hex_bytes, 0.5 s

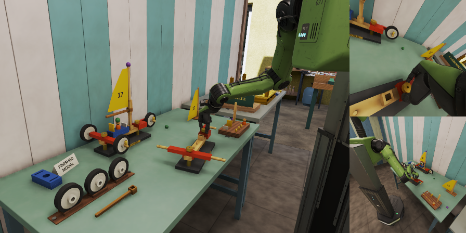R 155 392 1034, 3 100 -2, -31 2 95, 17, tips 14 26 124, 18 71 125, 6 45 70, -10 42 61. Base. Camera 493, 1 31 95, 100 -3 0

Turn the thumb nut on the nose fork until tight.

800800800800800800FFF8219077EC8166F07CE800800800800800800800800800
